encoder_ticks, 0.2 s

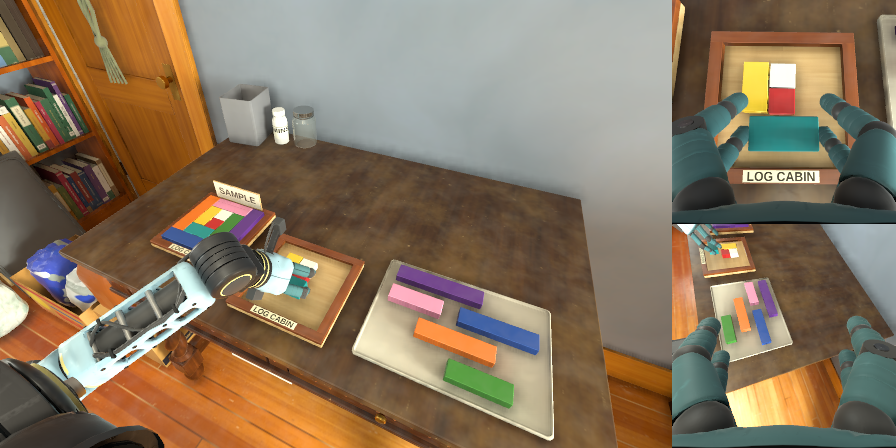R joints 59 60 -24 87 -70 89 -142, 535 -284 344, 32 73 -60, 94 -30 14, 112, tips 19 -66 131, 19 66 131, -19 66 131, -19 -66 131. L joints -13 45 1 135 27 -76 122, 453 297 78, 62 1 -79, 2 -100 0, 64, tips 19 40 131, 19 -40 131, -19 -41 131, -19 41 131. Torso joints 655. Base. Camera 128 36 582, 66 32 -67, 44 -90 0
2718,2734,1770,3039,1253,3056,434,112,19,-66,131,19,66,131,-19,66,131,-19,-66,131,1896,2565,2057,3586,2357,1178,3435,64,19,40,131,19,-40,131,-19,-41,131,-19,41,131,655,0,0,2048

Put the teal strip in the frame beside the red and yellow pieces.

2718,2734,1770,3038,1252,3056,433,112,19,-66,131,19,66,131,-19,66,131,-19,-66,131,1898,2565,2056,3586,2356,1178,3435,65,19,40,131,19,-41,131,-19,-26,130,-19,26,130,655,1,8,2048
